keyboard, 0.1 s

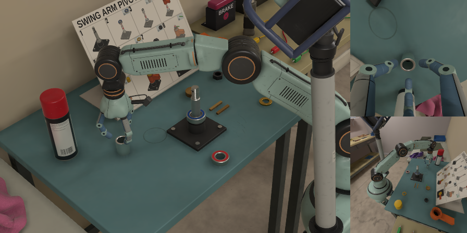R -214 1027 1198, 0 100 1, -47 1 -88, 52, tips 0 -34 147, 29 17 147, -29 17 147. Base. Camera 1104, -3 63 78, 100 5 0

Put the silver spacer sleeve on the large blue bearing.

> d1 f5 x1
